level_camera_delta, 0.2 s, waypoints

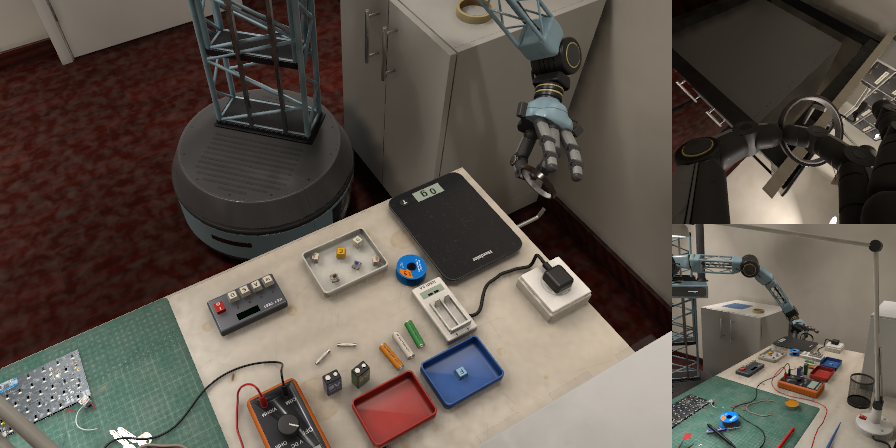R 385 952 872, -26 47 -84, 33 -78 -53, 0, tips 0 -14 158, 30 104 171, 0 7 161, -30 105 172. Camera 1657, -3 78 62, 100 3 0

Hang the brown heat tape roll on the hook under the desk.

R505503484t500503499i500500500m500495497r500499501
